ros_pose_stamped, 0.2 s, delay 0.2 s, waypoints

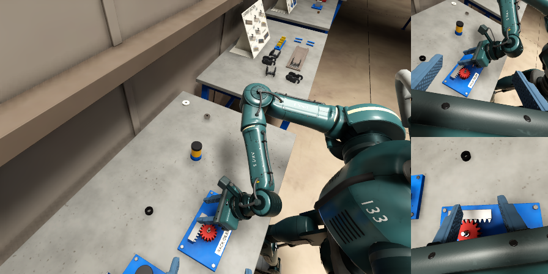R 437 24 100, 70 -5 -72, -8 -100 -1, 56. L 397 225 326, 3 -90 -44, -99 -8 9, 110. Base. Camera 419 304 736, 10 -67 -74, -97 -23 7
right_pose: {position: {x: 0.4375, y: 0.0235, z: 0.0998}, orientation: {x: 0.925, y: -0.040, z: 0.377, w: 0.011}}
right_gripper: {position: 0.0558}
left_pose: {position: {x: 0.3967, y: 0.2246, z: 0.3259}, orientation: {x: 0.641, y: -0.557, z: 0.360, w: 0.386}}
left_gripper: {position: 0.1100}
base: {forward: 0.0000, left: 0.0000, turn_left: 0.000}

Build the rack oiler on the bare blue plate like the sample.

right_pose: {position: {x: 0.4970, y: -0.1125, z: 0.1119}, orientation: {x: 0.919, y: -0.077, z: 0.386, w: 0.030}}
left_pose: {position: {x: 0.3966, y: 0.2244, z: 0.3260}, orientation: {x: 0.641, y: -0.558, z: 0.360, w: 0.386}}
base: {forward: -0.0005, left: 0.0000, turn_left: 0.000}
